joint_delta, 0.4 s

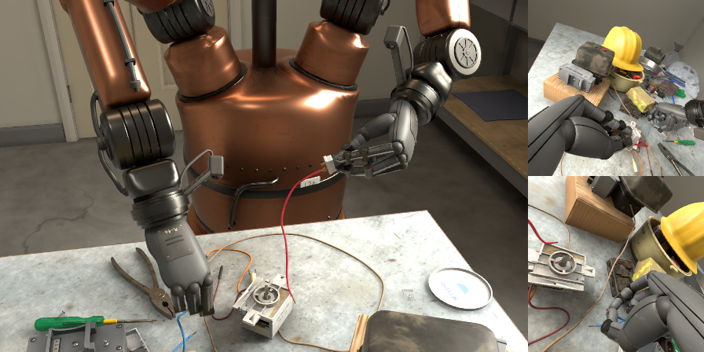R joints 16 48 12 86 -34 16 2, 610 -192 51, -8 6 -99, 97 25 -7, 0, tips 14 33 90, 16 44 92, 5 38 52, -8 36 47. L joints -25 38 -31 115 108 46 -60, 520 4 181, -5 -91 -40, -97 -6 24, 0, tips 13 -33 104, 20 -42 106, 6 -42 105, -8 -36 48. Torso joints 13. Camera 1094 -199 519, -85 15 -51, 18 98 0

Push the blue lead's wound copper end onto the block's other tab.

R539408576540562574485500t501506497i501495497m500500500r500500500 Lt501493498i500501499m499504498r500500500
